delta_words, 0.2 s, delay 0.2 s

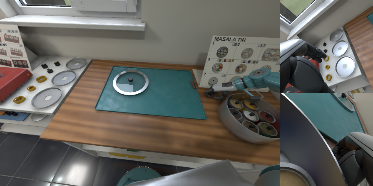R 436 498 370, -4 100 2, -92 -4 39, 7, tips 18 31 106, 18 63 108, 7 43 74. L -465 95 128, 0 100 0, 20 0 -98, 96, tips 15 12 123, 21 -106 124, 4 -106 125. Base. Head -11 50. Camera 493, 0 77 64, 100 0 0

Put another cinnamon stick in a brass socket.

R down 5 tipaway 0 close 6t500504501i500496501m500500500 L right 0 B500500500
